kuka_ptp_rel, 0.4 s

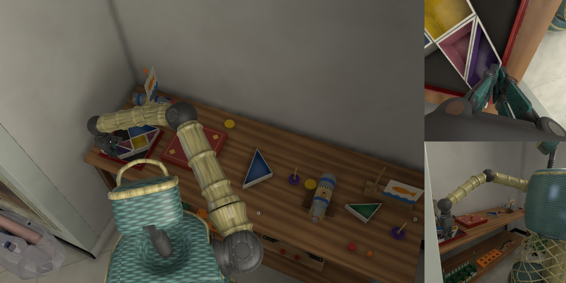R joints 106 -15 56 69 -59 -63 9, 718 345 784, 1 -1 -100, -89 46 -1, 3. Torso joints 560. Camera -337 -193 2309, 57 3 -82, -6 -100 -8

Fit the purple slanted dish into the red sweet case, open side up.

PTP_REL {A1 -0.03, A2 0.06, A3 0.01, A4 0.06, A5 -0.03, A6 0.19, A7 -0.02}
GRIP(20.0)
